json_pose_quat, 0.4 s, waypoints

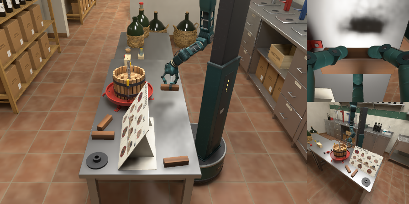R 140 216 103, 0 7 -100, -96 -26 -2, 42, tips 0 -27 151, 23 13 151, -29 17 153. Base. Camera -793 1388 982, 56 -61 -57, -72 -69 2
{"arm": {"position": [0.140, 0.216, 0.103], "rotation": [0.030, -0.794, 0.607, 0.022], "gripper": 0.042, "thumb": [0.000, -0.027, 0.151], "index": [0.023, 0.013, 0.151], "middle": [-0.029, 0.017, 0.153]}, "base": [0.000, 0.000, 0.000]}

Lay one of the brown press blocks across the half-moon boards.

{"arm": {"position": [0.129, 0.339, 0.207], "rotation": [0.089, -0.820, 0.562, 0.060], "gripper": 0.027, "thumb": [0.000, -0.023, 0.149], "index": [0.017, 0.010, 0.148], "middle": [-0.016, 0.009, 0.148]}}
